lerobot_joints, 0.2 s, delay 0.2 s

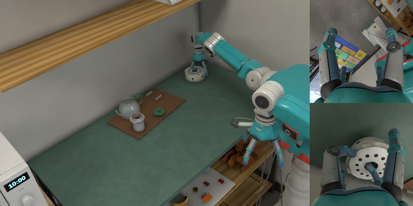R joints 19 105 -140 44 34 68 72, -73 -850 47, -1 0 -100, 100 -9 -1, 32, tips 0 -23 112, 78 0 121, 0 22 111, -75 0 122. L joints 113 39 -63 84 -65 109 -14, 412 71 344, 0 0 -100, 0 -100 0, 126, tips 0 73 123, 73 0 123, 0 -73 123, -73 0 123. Torso joints 428. Base. Camera 1030 553 1109, -38 -71 -59, -83 54 -12
{"right_j1.pos": 18.5, "right_j2.pos": 105.4, "right_j3.pos": -139.9, "right_j4.pos": 44.3, "right_j5.pos": 34.3, "right_j6.pos": 67.9, "right_j7.pos": 72.2, "right_grip.pos": 25, "right_thumb_x.pos": 0.0, "right_thumb_y.pos": -23.3, "right_thumb_z.pos": 111.7, "right_index_x.pos": 78.1, "right_index_y.pos": 0.0, "right_index_z.pos": 121.1, "right_middle_x.pos": 0.0, "right_middle_y.pos": 21.8, "right_middle_z.pos": 111.4, "right_ring_x.pos": -75.2, "right_ring_y.pos": 0.0, "right_ring_z.pos": 122.0, "left_j1.pos": 112.9, "left_j2.pos": 39.2, "left_j3.pos": -63.0, "left_j4.pos": 83.7, "left_j5.pos": -65.1, "left_j6.pos": 108.7, "left_j7.pos": -14.3, "left_grip.pos": 100, "left_thumb_x.pos": 0.0, "left_thumb_y.pos": 72.7, "left_thumb_z.pos": 123.1, "left_index_x.pos": 72.8, "left_index_y.pos": 0.0, "left_index_z.pos": 123.1, "left_middle_x.pos": 0.0, "left_middle_y.pos": -72.8, "left_middle_z.pos": 123.1, "left_ring_x.pos": -72.8, "left_ring_y.pos": 0.0, "left_ring_z.pos": 123.1, "t1.pos": 427.7, "forward.pos": 0.0, "left.pos": 0.0, "turn_left.pos": 0.0}

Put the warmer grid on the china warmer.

{"right_j1.pos": 18.6, "right_j2.pos": 105.4, "right_j3.pos": -139.9, "right_j4.pos": 44.4, "right_j5.pos": 34.3, "right_j6.pos": 68.0, "right_j7.pos": 72.2, "right_grip.pos": 30, "right_thumb_x.pos": 0.0, "right_thumb_y.pos": -27.4, "right_thumb_z.pos": 111.8, "right_index_x.pos": 78.5, "right_index_y.pos": 0.0, "right_index_z.pos": 120.8, "right_middle_x.pos": 0.0, "right_middle_y.pos": 25.9, "right_middle_z.pos": 111.8, "right_ring_x.pos": -75.1, "right_ring_y.pos": 0.0, "right_ring_z.pos": 122.1, "left_j1.pos": 112.9, "left_j2.pos": 39.3, "left_j3.pos": -63.0, "left_j4.pos": 83.7, "left_j5.pos": -65.1, "left_j6.pos": 108.7, "left_j7.pos": -14.3, "left_grip.pos": 100, "left_thumb_x.pos": 0.0, "left_thumb_y.pos": 72.7, "left_thumb_z.pos": 123.1, "left_index_x.pos": 72.8, "left_index_y.pos": 0.0, "left_index_z.pos": 123.1, "left_middle_x.pos": 0.0, "left_middle_y.pos": -72.8, "left_middle_z.pos": 123.1, "left_ring_x.pos": -72.8, "left_ring_y.pos": 0.0, "left_ring_z.pos": 123.1, "t1.pos": 427.6, "forward.pos": -0.2, "left.pos": 0.0, "turn_left.pos": 0.0}
